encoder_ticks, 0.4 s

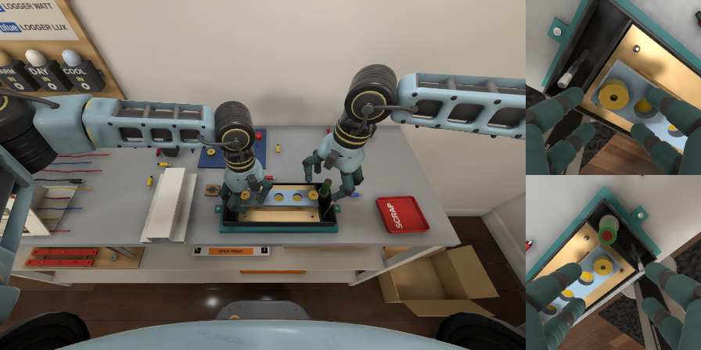R joints 106 50 -107 119 -78 79 20, 395 -145 947, -6 7 -100, -69 -73 -1, 54, tips 19 -35 131, 19 35 131, -19 35 131, -19 -35 131. L joints 92 28 -102 109 -86 77 23, 383 36 887, -9 -6 -99, 55 -83 0, 53, tips 19 36 131, 19 -34 132, -19 -25 130, -19 25 130. Torso joints 674. Base. Head 0 55. Camera 126 0 1363, 57 0 -82, 0 -100 0
3257,2612,832,3399,1159,2946,2271,54,19,-35,131,19,35,131,-19,35,131,-19,-35,131,3093,2365,891,3286,1067,2920,2314,53,19,36,131,19,-34,132,-19,-25,130,-19,25,130,674,0,0,2048,2049,2675

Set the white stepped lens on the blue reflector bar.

3270,2740,823,3366,1136,3028,1625,54,19,-35,131,19,35,131,-19,35,131,-19,-35,131,3150,2418,942,3319,1134,2986,2266,67,19,42,131,19,-41,131,-19,-41,131,-19,41,131,674,0,0,2048,2049,2674
